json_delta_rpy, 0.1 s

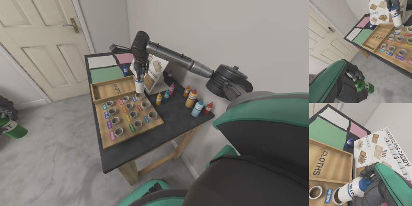R 580 -283 173, 0 0 -100, 86 -50 0, 45, tips 15 19 124, 21 78 125, 4 79 125, -12 73 122, -27 75 110. L 444 169 245, 1 0 -100, -91 42 -1, 24, tips 15 -26 125, 21 -64 126, 4 -65 125, -12 -59 122, -28 -61 109. Base. Head -35 40. Camera 121 -48 487, 55 -43 -71, -56 -82 7

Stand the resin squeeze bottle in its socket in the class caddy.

{"right": {"position": {"x": 0.2, "y": 0.6, "z": -3.3}, "grip": 0.31}, "left": {"grip": 0.10}}
